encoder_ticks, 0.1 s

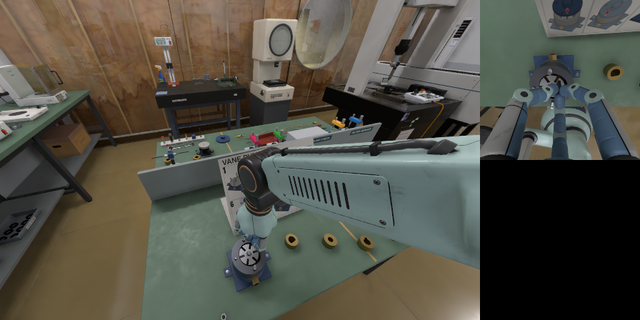R joints -30 -9 121 -6 57 136, 284 163 126, 0 2 -100, -23 -97 -2, 3, tips 0 -11 146, 7 4 145, -9 5 146. Torso joints 158. Base. Camera 68 207 571, 79 -3 -62, -3 -100 0
1705,1944,3426,1985,2702,3593,3,0,-11,146,7,4,145,-9,5,146,158,0,0,2048

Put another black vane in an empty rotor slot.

1698,1948,3430,1974,2694,3618,0,-1,0,141,8,0,145,-5,-3,142,158,0,0,2048
